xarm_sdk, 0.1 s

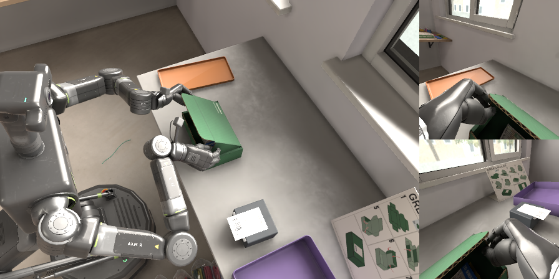R 576 -106 885, 65 34 -68, 48 -88 3, 0, tips 18 42 123, 20 57 126, 3 52 124, -12 47 120, -27 51 109. L 585 110 887, 64 -39 -67, -55 -84 -4, 0, tips 17 -43 124, 21 -59 127, 5 -55 125, -12 -48 119, -27 -51 109. Base. Camera 350 -543 1817, 21 45 -87, 91 -41 1
right.set_servo_cartesian([576.0, -106.1, 884.9, 177.4, -47.3, 30.7])
right.set_gripper_position(0)
right.move_thumb(18.2, 41.5, 123.3)
right.move_index(20.3, 56.7, 125.8)
right.move_middle(3.2, 51.7, 124.4)
right.move_ring(-11.8, 47.1, 119.7)
right.move_little(-27.3, 51.3, 109.2)
left.set_servo_cartesian([585.4, 109.8, 887.0, -176.6, -48.0, -35.7])
left.set_gripper_position(0)
left.move_thumb(16.9, -42.9, 123.9)
left.move_index(20.8, -58.8, 126.7)
left.move_middle(4.8, -55.0, 125.3)
left.move_ring(-11.7, -48.5, 119.2)
left.move_little(-27.1, -50.9, 109.4)
base.move(0.0, 0.0, 0.0)

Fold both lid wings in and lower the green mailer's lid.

right.set_servo_cartesian([568.8, -103.8, 862.9, 177.5, -47.2, 33.7])
right.move_thumb(17.2, 73.6, 105.2)
right.move_index(19.4, 31.7, 114.2)
right.move_middle(4.3, 43.5, 120.2)
right.move_ring(-11.6, 47.3, 118.9)
right.move_little(-27.4, 51.5, 109.2)
left.set_servo_cartesian([578.2, 107.4, 861.8, -177.9, -47.2, -37.8])
left.move_thumb(16.8, -77.5, 104.7)
left.move_index(19.5, -30.6, 113.4)
left.move_middle(4.4, -43.7, 119.0)
left.move_ring(-11.7, -48.3, 119.1)
left.move_little(-27.2, -50.9, 109.4)
base.move(-0.1, 0.0, 0.0)
